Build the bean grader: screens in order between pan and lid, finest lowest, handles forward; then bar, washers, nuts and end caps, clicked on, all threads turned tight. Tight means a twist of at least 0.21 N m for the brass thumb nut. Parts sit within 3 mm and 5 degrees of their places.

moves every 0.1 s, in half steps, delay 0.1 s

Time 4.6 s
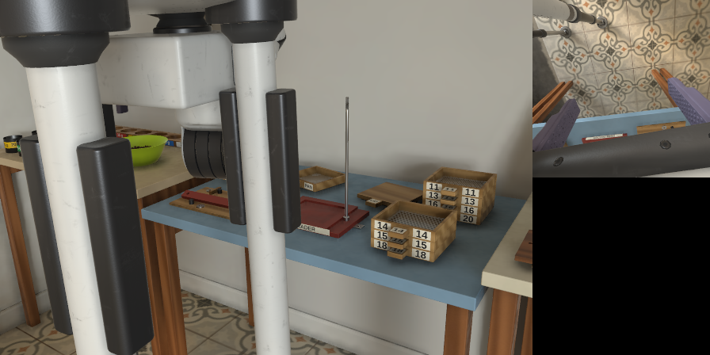C518 R418542493499600501414499551110e496515528

hold
R500494500
R500482500e500482500
R500464500e500464500
R500452500e500452500
R500446500e499450498
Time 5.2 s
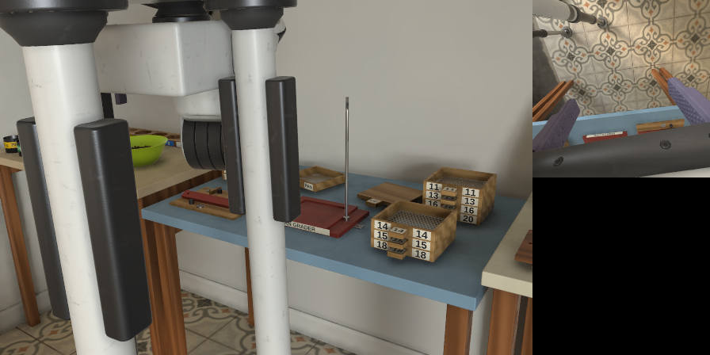C518 R418536493499600501414499551110e496509528

R500450500e499454498
R500458500e500460500
R500468500e501464502
R500480500e501472504
hold
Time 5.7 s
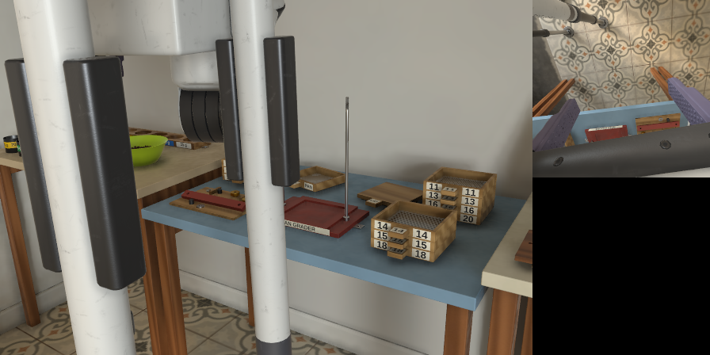C518 R418525493499600501414499551110e496498528

hold
hold
hold
hold
R499500498
R501502496498500501500
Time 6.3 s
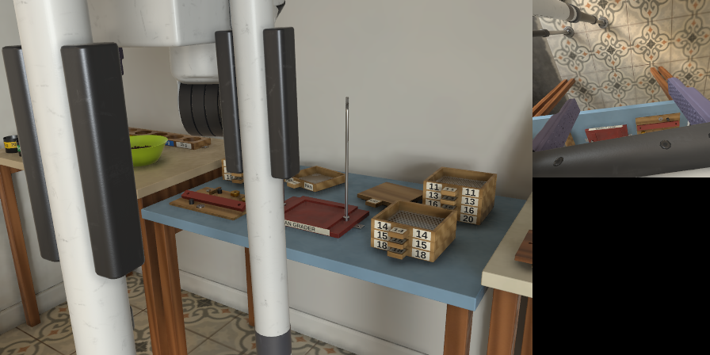C518 R418525493499600501414499551110e496498529

R500502487494502500500e504498499
R499504479487504500500e507496495
R498506471483506500500e509494495
R499506462479508501500e511494494
R498504454475510501500e515494495
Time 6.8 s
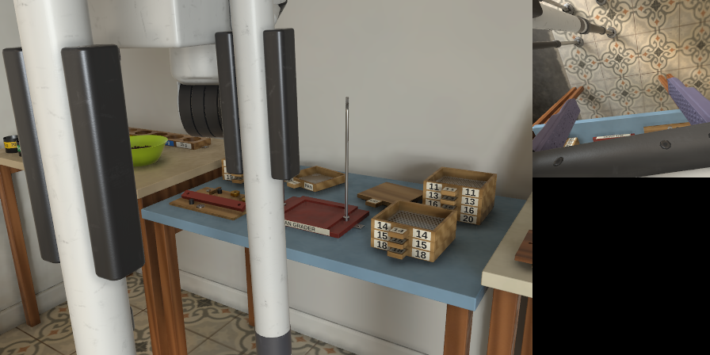C518 R418527486499599489416505554110e497497528

R498502446468514501500e517494494
R495498438464518500500e519494493
R495494432459522498500e520492491
R492486429454526497500e524492489
R485476427450532497500e525490487
